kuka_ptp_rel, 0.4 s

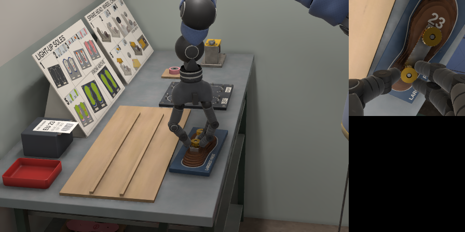R joints 120 33 -118 125 -67 16 -2, 607 -131 74, -4 0 -100, -100 -2 4, 19, tips 0 -21 177, 15 21 179, -15 20 178. Torso joints 597. Camera 870 1295 789, -13 -90 -41, -99 16 -3

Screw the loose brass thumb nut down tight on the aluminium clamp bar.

PTP_REL {A1 -0.11, A2 0.45, A3 0.28, A4 -0.50, A5 -0.15, A6 1.19, A7 8.98}
GRIP(0.8)
SET_thumb({thumb_x 0.0, thumb_y 12.5, thumb_z -6.5})
SET_index({index_x 0.0, index_y -9.9, index_z -4.8})
SET_middle({middle_x 0.0, middle_y -9.3, middle_z -5.2})
SET_torso({t1 -2.2})
